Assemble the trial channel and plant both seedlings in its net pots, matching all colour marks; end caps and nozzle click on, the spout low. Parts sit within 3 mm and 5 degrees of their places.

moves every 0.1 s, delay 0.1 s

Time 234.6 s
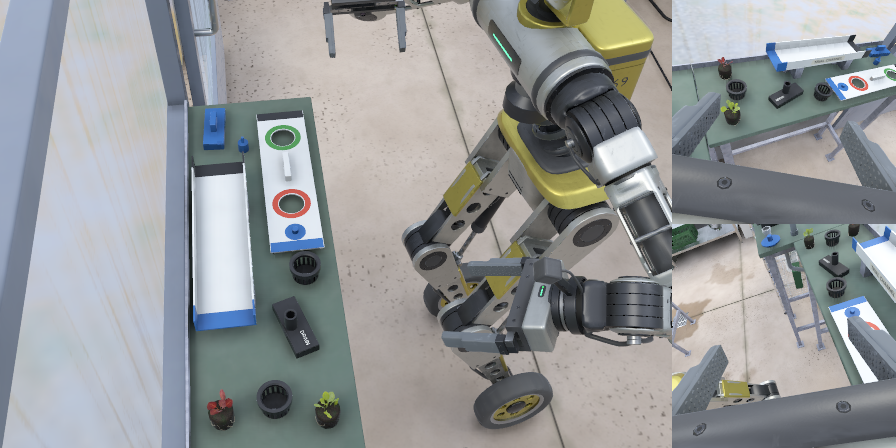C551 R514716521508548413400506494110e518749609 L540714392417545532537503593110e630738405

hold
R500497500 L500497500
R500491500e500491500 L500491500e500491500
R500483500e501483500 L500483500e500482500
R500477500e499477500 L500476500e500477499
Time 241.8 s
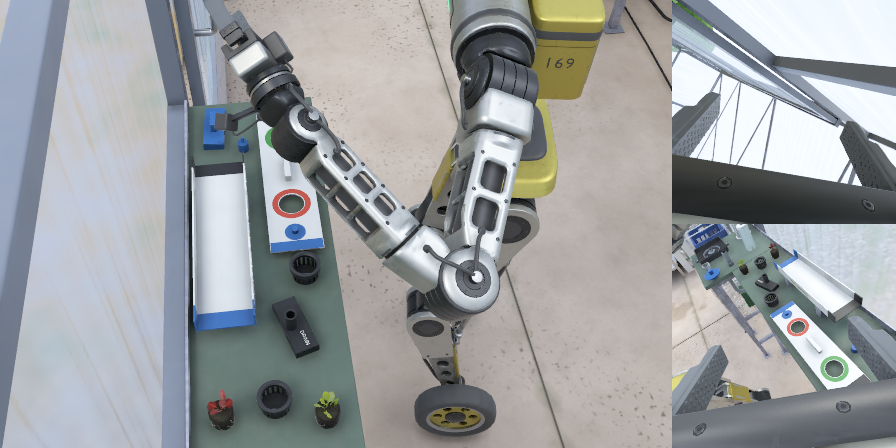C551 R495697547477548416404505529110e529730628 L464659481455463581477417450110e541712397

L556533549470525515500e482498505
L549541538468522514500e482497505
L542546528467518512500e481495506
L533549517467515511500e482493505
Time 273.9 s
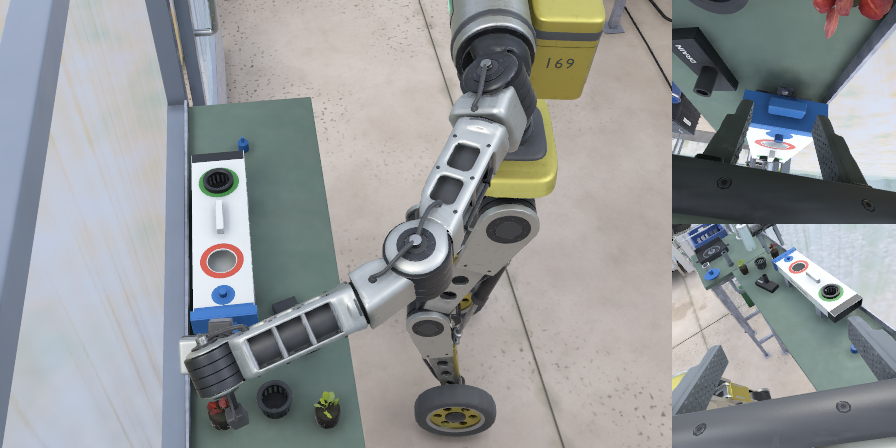C551 R495697547477548416404505529110e529730628 L460757403494578563400497494055e527701399

L511499492486512505500
L511501493486512505500
L511501492486512505500
L511501493486512504500
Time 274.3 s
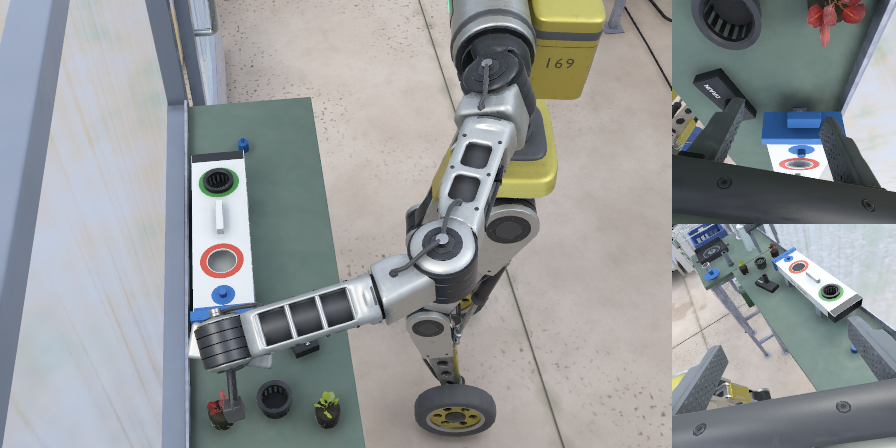C551 R495697547477548416404506529110e529730628 L465757399497589545401490513070e535697396

L511501493486511504500
L510501493486511505500
L510501493486512505500
L510501493487512504500
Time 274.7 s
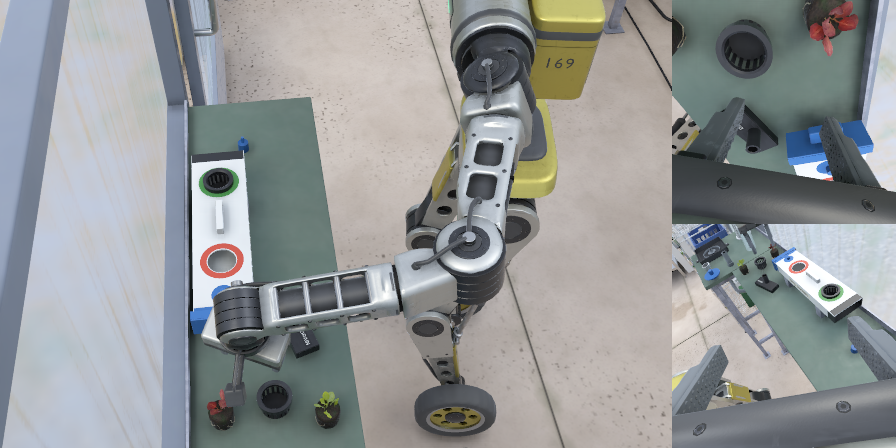C551 R495697547477548416404506529110e529730628 L470757396497597525406488532070e542694393

L510501493487512504500
L510500493486512505500
L510500493486512505500
L510500493486511505500
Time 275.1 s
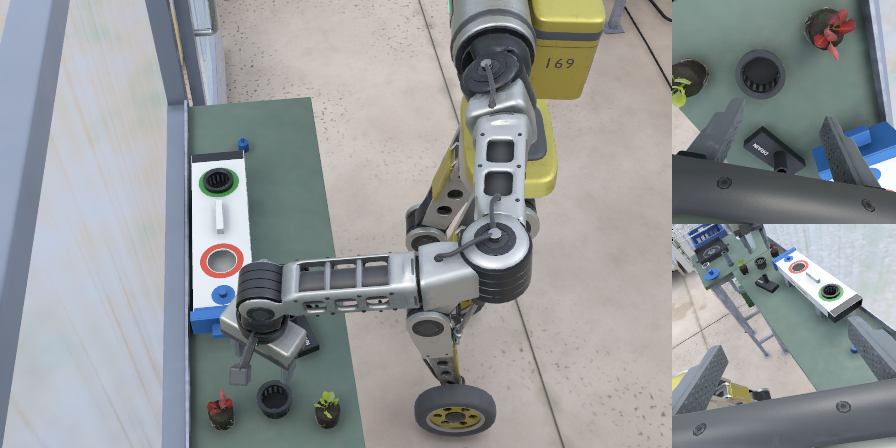C551 R495697547477548416404506529110e529730628 L474757393492600505415491552070e550690392

L509500493487511505500
L508499494488510504500
L507499495490509503500
L504500496493506502500
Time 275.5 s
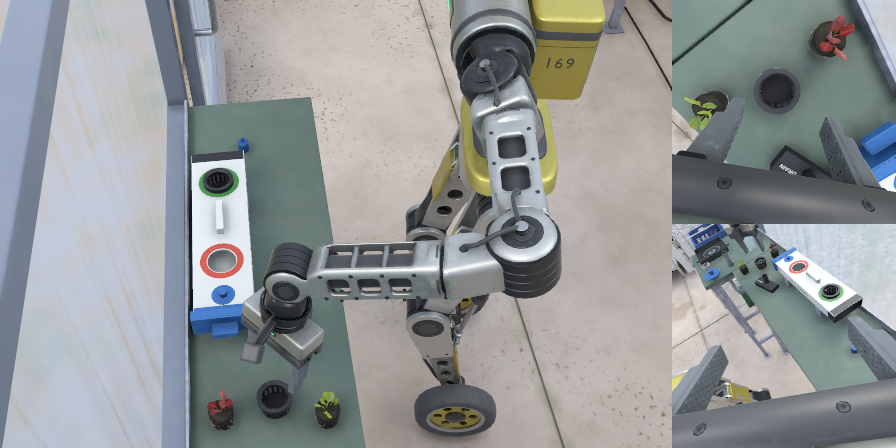C551 R495697547477548416404505529110e529730628 L478757390484598487426497567070e557687391

L503500497495504502500
hold
hold
hold
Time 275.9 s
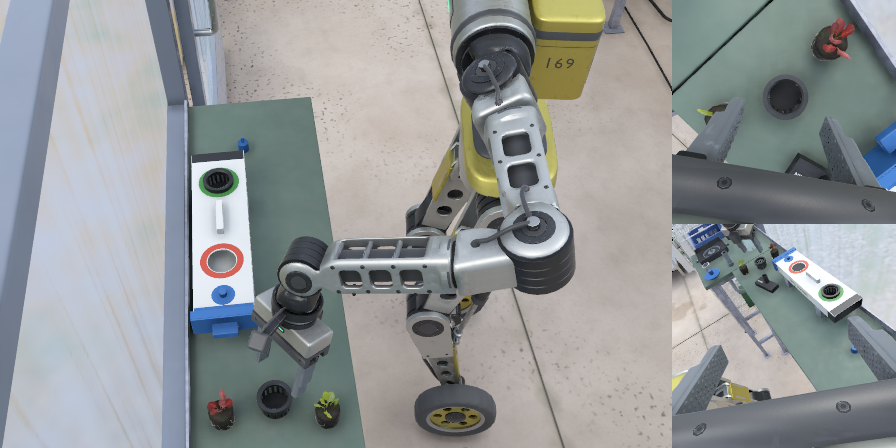C551 R495697547477548416404505529110e529730628 L480757388480596480431501572070e560685391

L498505500
L497510499
L496518497
L495524496
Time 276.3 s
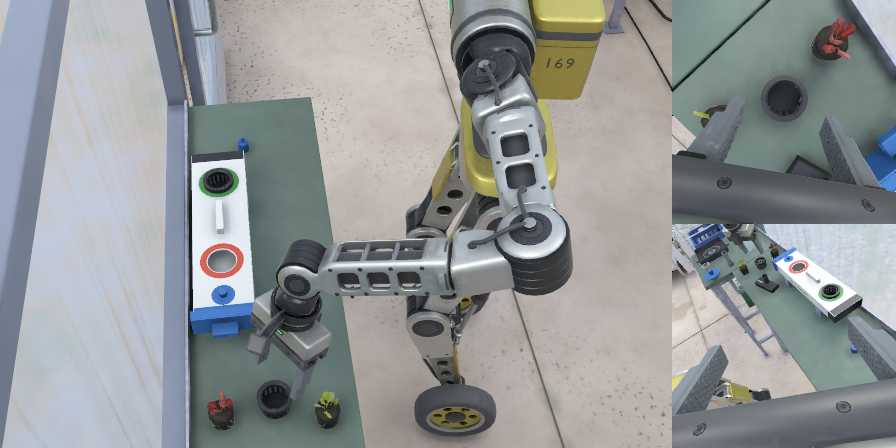C551 R495697547477548416404505529110e529730628 L479759388480596481430500572070e559686391

L494524496
L495520496
L497513497
L499508499
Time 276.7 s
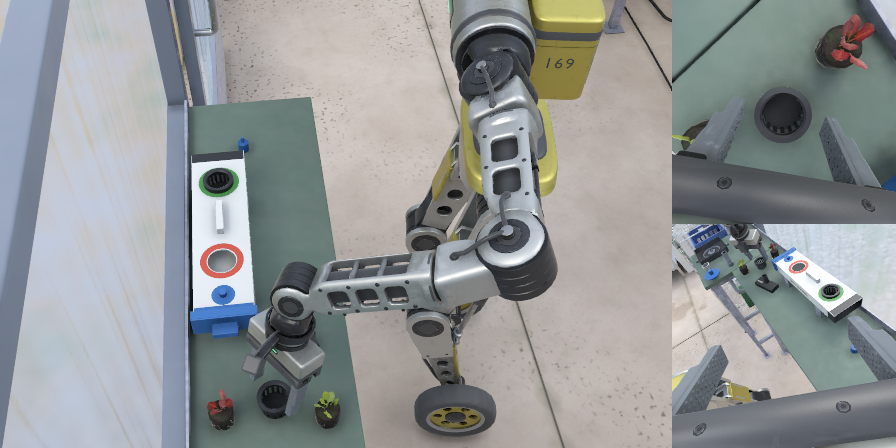C551 R495697547477548416404506529110e529730628 L477769386481596481430500572070e554689391

L500504499
hold
hold
L500500500500500501480
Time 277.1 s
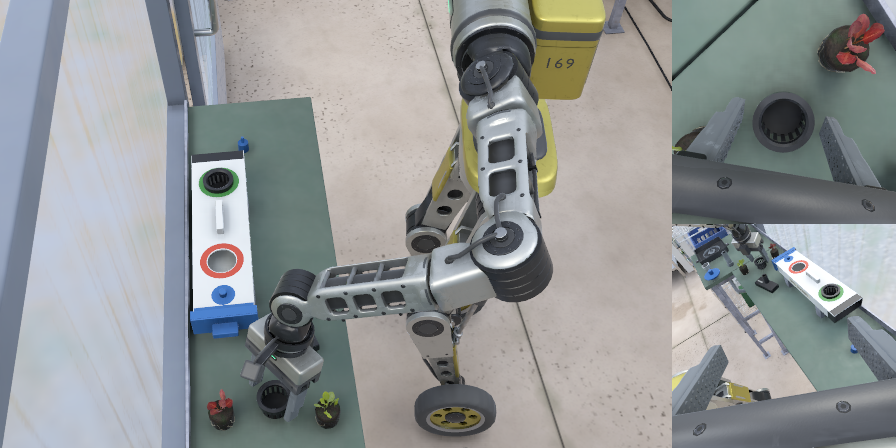C551 R495697547477548416404505529110e529730628 L477772386480596480430500572070e553689391

hold
L500500500500500500500
hold
hold
hold
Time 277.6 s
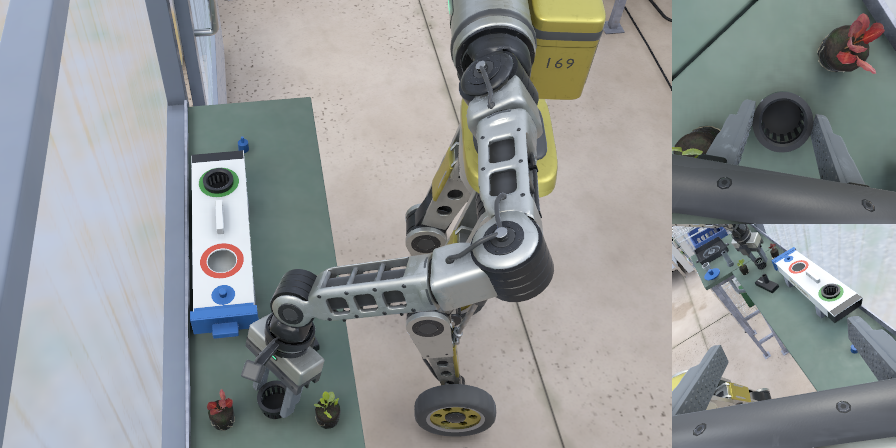C551 R495697547477548416404505529110e529730628 L476772386480596480430500572052e553689391

hold
hold
L499500501
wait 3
L500492501
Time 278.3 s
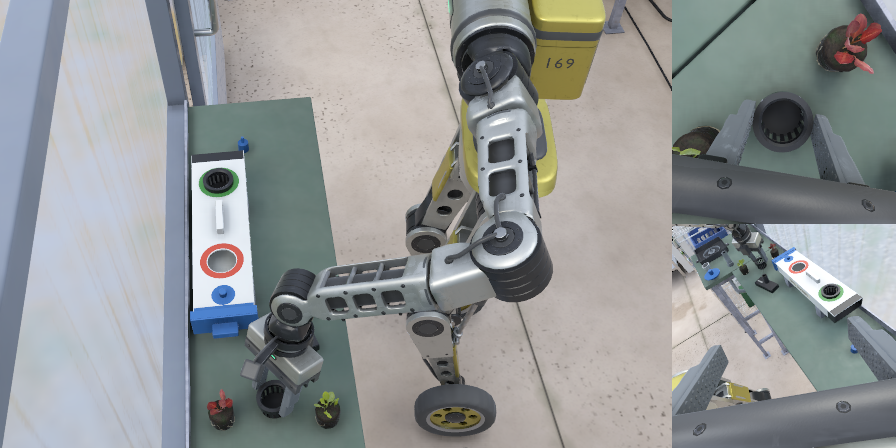C551 R495697547477548416404505529110e529730628 L476772386480596480430500572052e553689391

L498483503500501500500
L494473512500505500500
L488465522500509500500
L483463531500511500500
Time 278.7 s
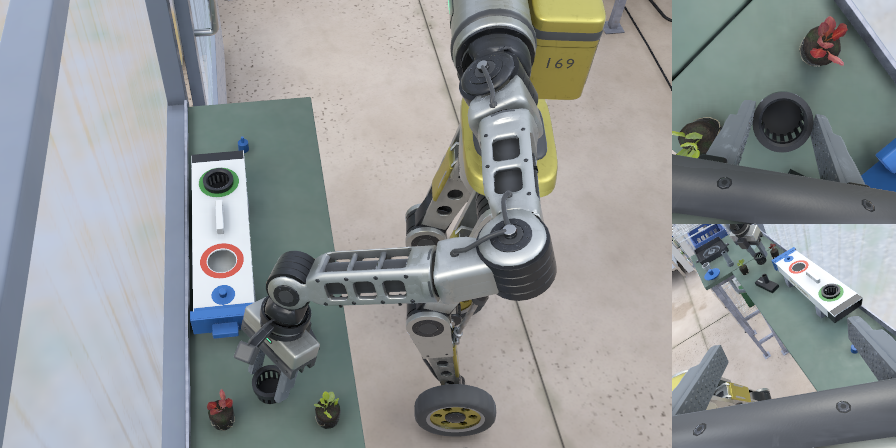C551 R495697547477548416404505529110e529730628 L474763390479596482434500575052e554688391

L481466537500513499500
L480473542500514499500
L479479546500514500500
L479486548500513500500
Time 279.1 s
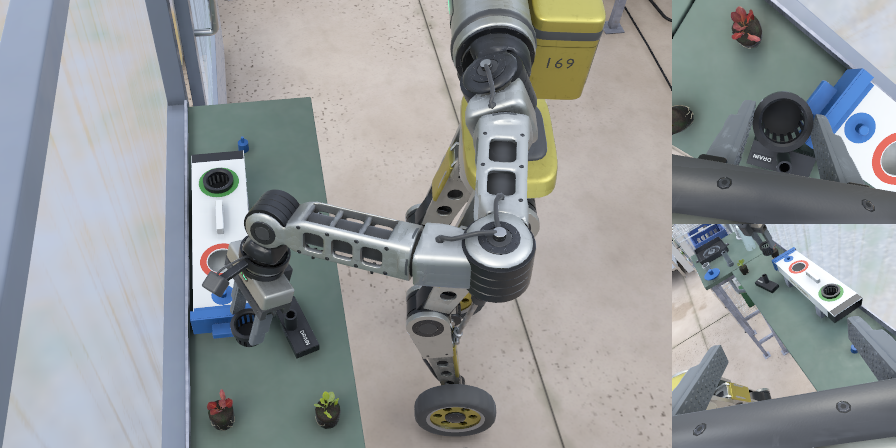C551 R495697547477548416404505529110e529730628 L466749407476596486451500587052e549690392

L479493550500512500500e468509507
L479497552501512500500
L481500550500512500500
L485505542500510500500
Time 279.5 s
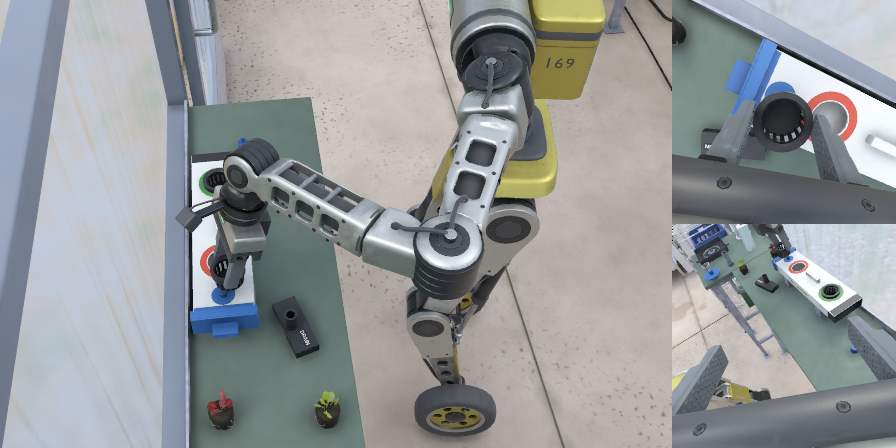C551 R495697547477548416404505529110e529730628 L457745430474596491468500595052e534695396

L488507533501508501500
L493510519
L497510508500501500500
L499506502
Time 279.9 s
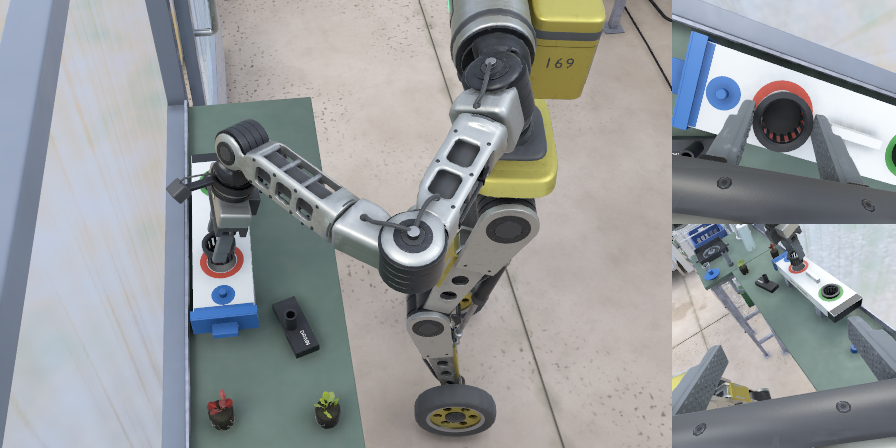C551 R495697547477548416404505529110e529730628 L452749442473596494478500597052e524699400

hold
hold
hold
L500502500
L501504499
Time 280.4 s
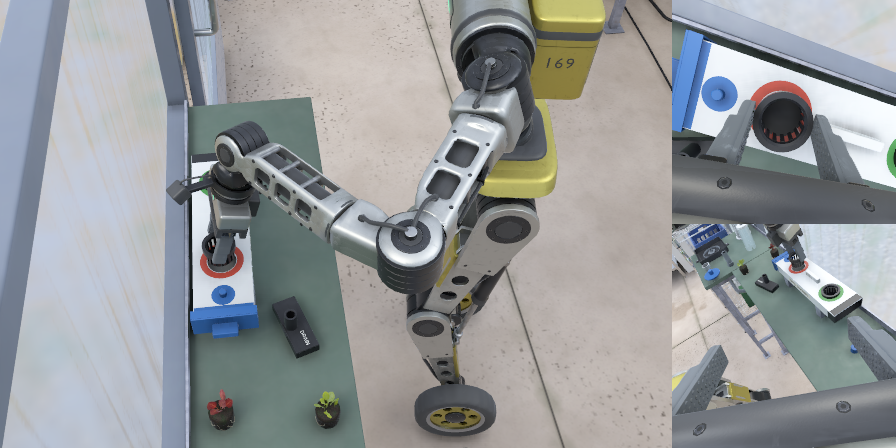C551 R495697547477548416404505529110e529730628 L452750442473596494478500597052e524699401

L501507499
L501510500
L500514500
L499516500
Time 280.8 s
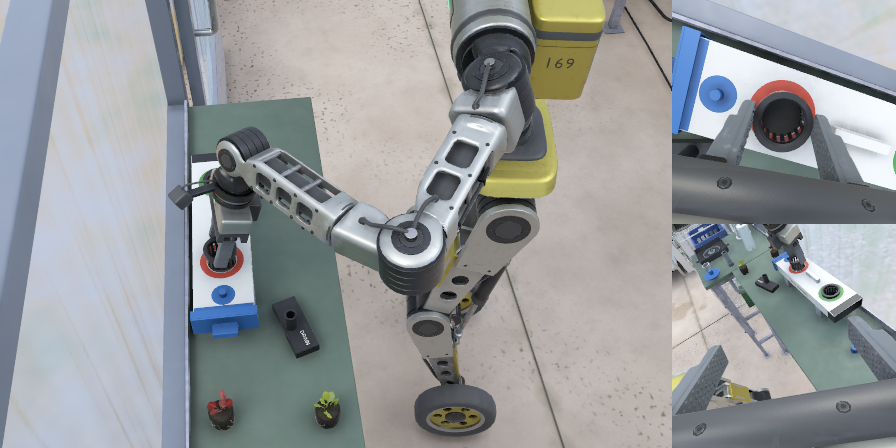C551 R495697547477548416404505529110e529730628 L453753442473596494478500597052e524700401

L500513500
L500508500500501500513
L500504500
hold
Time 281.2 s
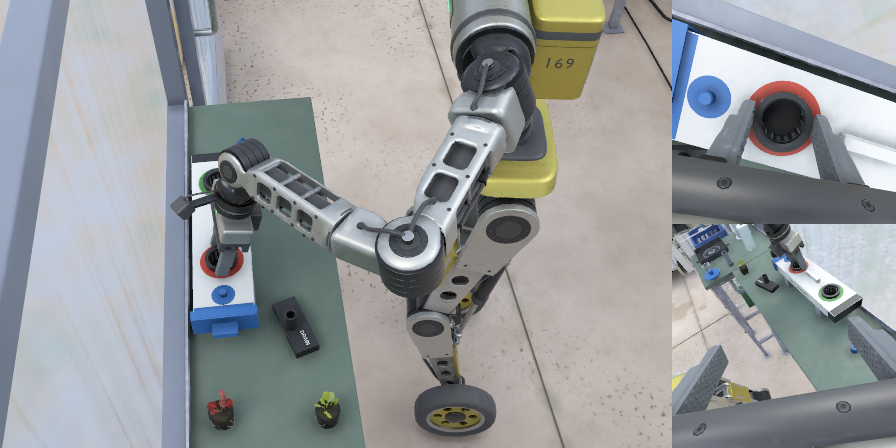C551 R495697547477548416404505529110e529730628 L452758442473596494478500598053e524702401

hold
L500498500
L502492500
L505486501500499501500
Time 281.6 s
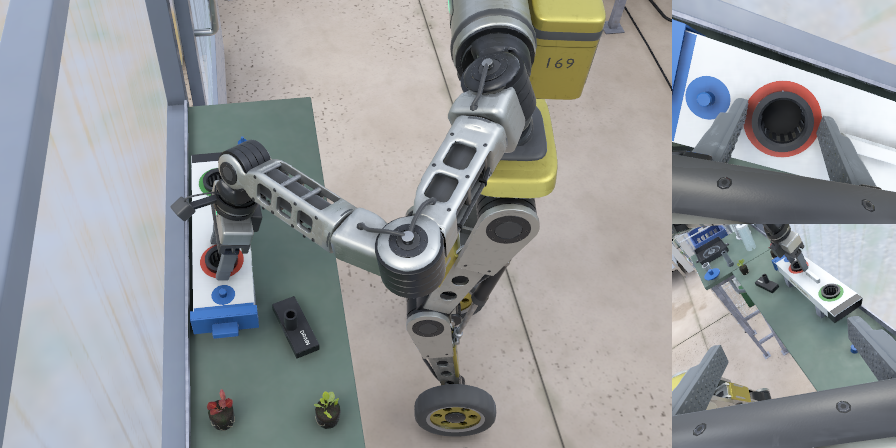C551 R495697547477548416404505529110e529730628 L453759442473596494478500598065e524702401

L509481500499498502500
L513480498498496502476
L517488495497492504500
L519498492495488507500
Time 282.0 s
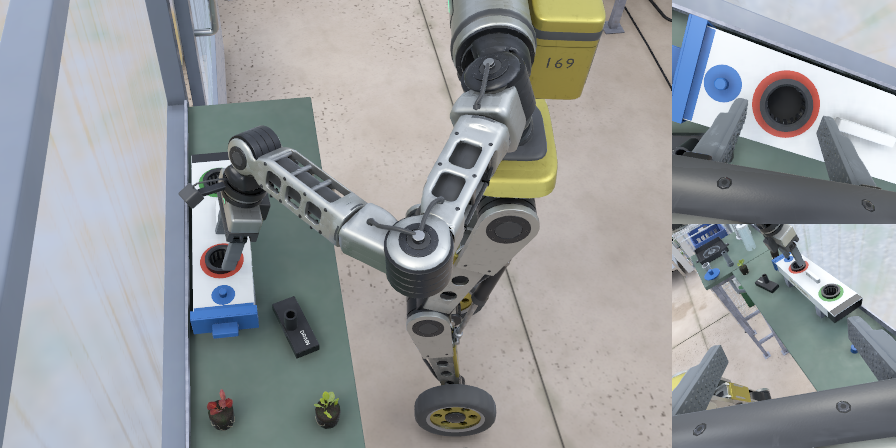C551 R495697547477548416404505529110e529730628 L456751442471595491475501597065e527699399

L521505491494486509500
L522508490494486509500
L523510489494486509500
L522511489494485509500
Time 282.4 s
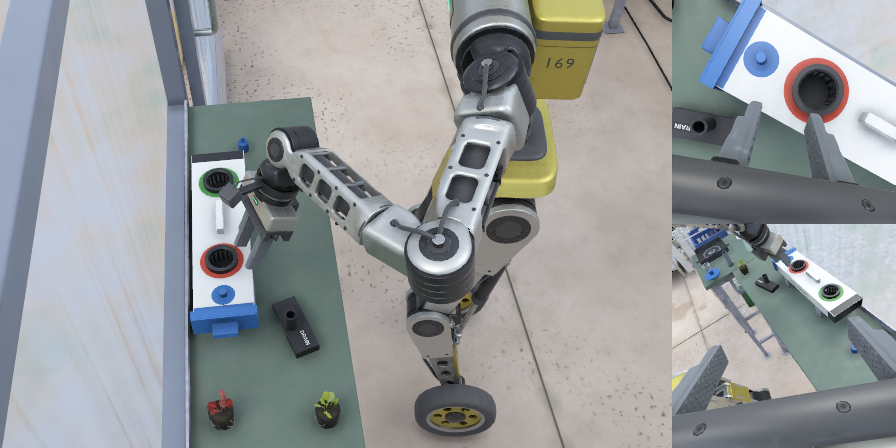C551 R495697547477548415404506529110e529730628 L466752438462590477456504590041e534698396

L522511490494485509500
L522512490494485509500
L523512489494485509500
L524510490494486509500
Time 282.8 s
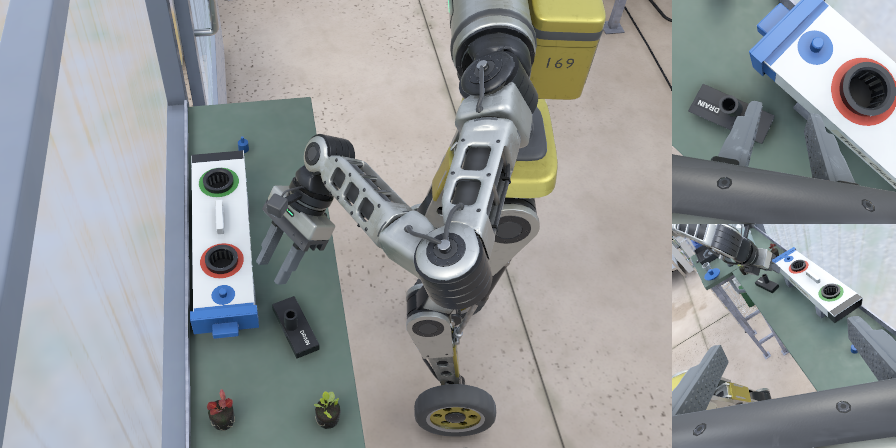C551 R495697547477548416404506529110e529730628 L476757433457581460436504577041e537700395

L523508492495487508500
L520506493496489506500
L515504495497493504500
L509502497498496502500
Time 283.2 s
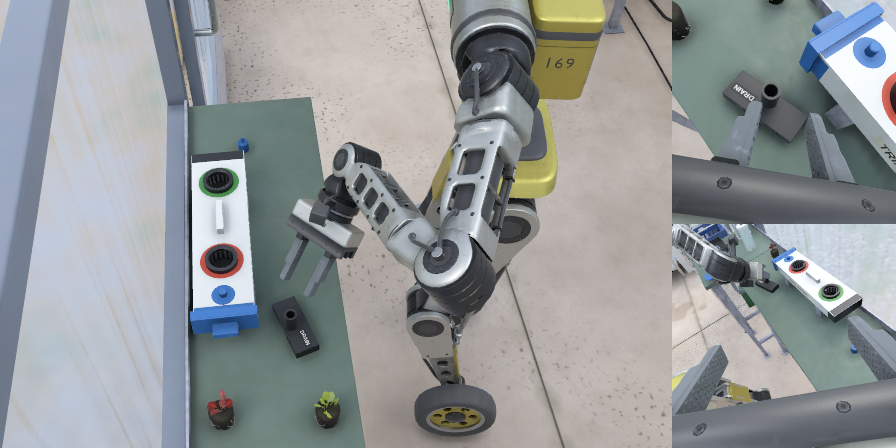C551 R495697547477548416404505529110e529730628 L485761429457572445422501563041e538703396

L504501499499498501500
hold
hold
L500500500
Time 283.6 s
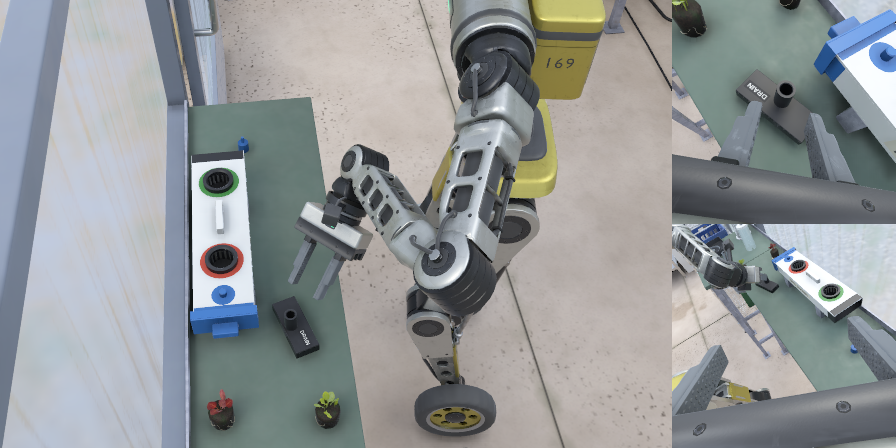C551 R495697547477548416404505529110e529730628 L488761428457570442420500560041e538704396

hold
L498503497
L496508494
L493514489
L490517486
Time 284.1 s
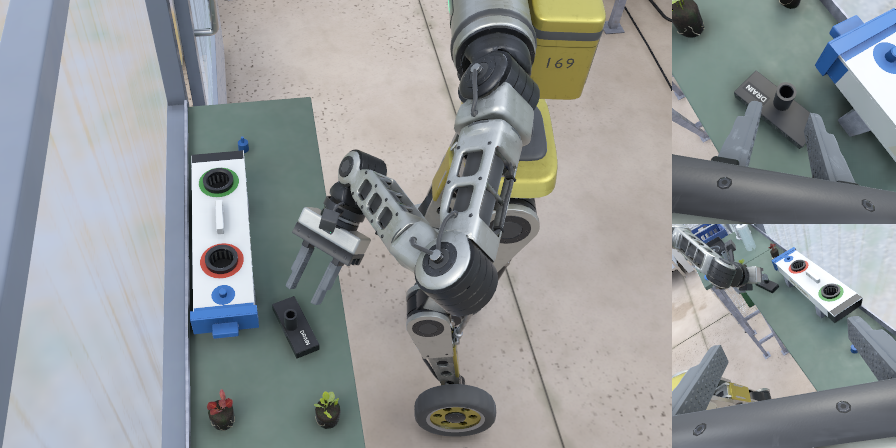C551 R495697547477548416404505529110e529730628 L487764427457570442420500560041e539704396

L489517486
L491514488e499496499
L494510492
L496505495
